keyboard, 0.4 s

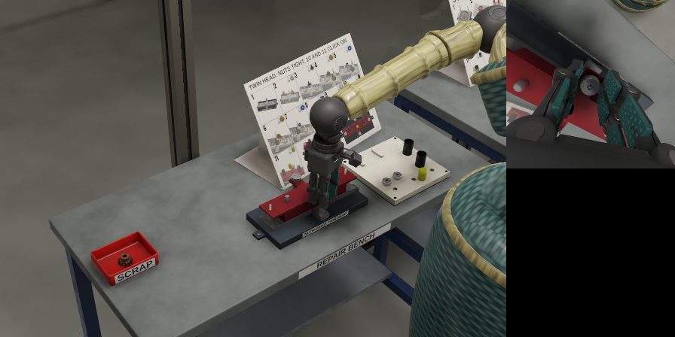R 170 1119 1369, 0 100 1, -58 1 -82, 31. Base. Camera 1211, 0 60 80, 100 0 0

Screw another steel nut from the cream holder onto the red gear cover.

> q44
